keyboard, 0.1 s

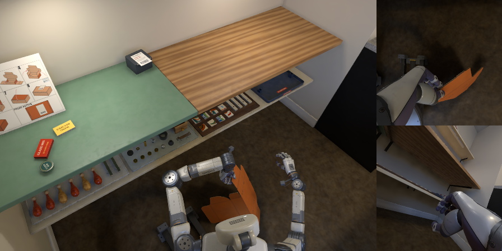R 643 1486 951, -30 59 75, -4 -79 61, 30, tips 15 24 124, 21 69 125, 4 69 125, -13 70 122, -28 71 109. L 310 1415 770, 68 73 -12, 69 -68 -24, 0, tips 16 -40 124, 21 -52 126, 4 -51 124, -12 -49 122, -28 -50 109. Base. Camera 1873, 2 77 64, 100 -3 0

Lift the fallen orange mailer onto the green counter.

L> d5 r10 i1 e2 j2
